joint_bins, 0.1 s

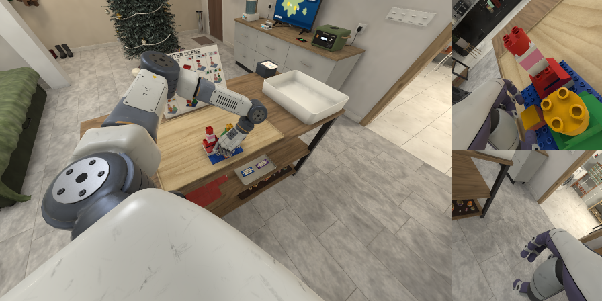R joints 113 95 -108 116 82 -60 14, 468 -432 989, 0 0 -100, 99 17 0, 38, tips 15 20 125, 24 73 126, 6 74 125, -10 40 66, -21 39 60. L joints 93 46 -117 97 105 -99 -155, 428 304 837, 0 0 -100, 92 -40 0, 29, tips 16 -16 107, 16 -77 108, 6 -44 69, -10 -42 60, -21 -39 55. Torso joints 661. Base. Head 40 52. Camera 109 48 1366, 48 40 -78, 64 -77 0

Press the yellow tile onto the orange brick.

128 128 128 128 128 128 128 102 128 128 128 128 128 128 128 128 128 128 128 128 128 128 128 135 131 131 132 133 120 130 77 128 128 128 128 128 128 128 128 128 128 128 129 128 128 129 127 128 128 128 128 128
